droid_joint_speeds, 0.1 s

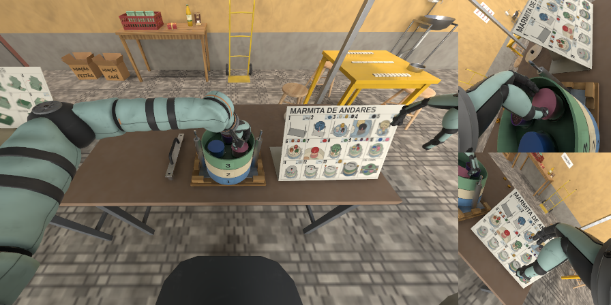R joints 120 123 -98 122 121 -74 35, 398 -416 336, -1 1 -100, 99 17 0, 64, tips 13 1 104, 18 78 105, 4 77 105. L joints 91 39 -75 102 80 -70 70, 504 -41 189, 1 -1 -100, -77 64 -1, 35, tips 13 -15 104, 18 -63 105, 4 -63 105. Torso joints 237. Base. Head 0 43. Camera 144 -2 576, 63 0 -77, 0 -100 0

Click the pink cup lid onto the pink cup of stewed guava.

[0.00, 0.00, 0.00, 0.00, 0.00, 0.00, 0.00, 0.21, 0.000, 0.000, 0.000, 0.000, 0.000, 0.000, 0.000, 0.000, 0.000, 0.02, -0.04, -0.01, 0.01, -0.02, -0.03, 0.06, 0.57, 0.000, 0.000, 0.000, 0.000, 0.000, 0.000, 0.000, 0.000, 0.000, 0.000, 0.000, 0.000, 0.00, 0.00, 0.00]
